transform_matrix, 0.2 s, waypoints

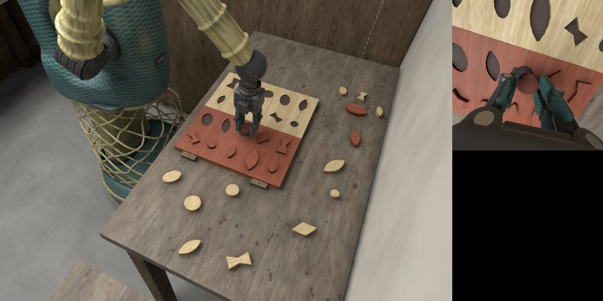R 624 -128 63, 1 0 -100, 100 4 1, 37. Base. Camera 906 -813 852, -29 55 -78, 88 47 0
matrix: -0.035 0.999 0.008 0.624 0.999 0.035 0.002 -0.128 0.001 0.008 -1.000 0.063; gripper: 0.037
base: 0.000 0.000 0.000

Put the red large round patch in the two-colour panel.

matrix: -0.048 0.999 0.006 0.615 0.999 0.048 0.001 -0.134 0.001 0.006 -1.000 0.057; gripper: 0.000
